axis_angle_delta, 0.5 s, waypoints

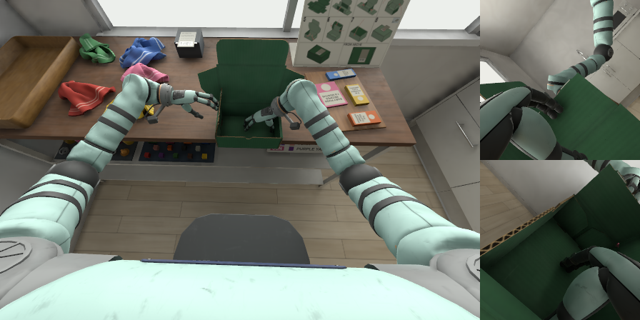R 518 -59 773, 1 3 -100, 6 100 3, 81, tips 14 -9 102, 18 89 104, 3 91 105. L 515 123 872, 1 -63 -78, -1 78 -63, 62, tips 13 -2 104, 18 -77 105, 3 -77 105. Base. Head 2 55. Camera 152 2 1294, 41 2 -91, 3 -100 0

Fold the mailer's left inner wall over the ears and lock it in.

right position: -0.1 0.0 -1.2; rotation: -0.88 0.41 0.22 1.7; gripper: 7.2; thumb: -0.1 0.3 0.1; index: 0.0 0.0 0.0; middle: 0.2 -0.8 0.3
left position: 2.3 -3.7 -3.2; rotation: -1.00 -0.05 0.03 6.7; gripper: 6.3; thumb: 0.0 0.0 0.0; index: 0.0 -0.1 0.0; middle: 0.0 0.0 0.0
base: 0.0 0.0 0.0
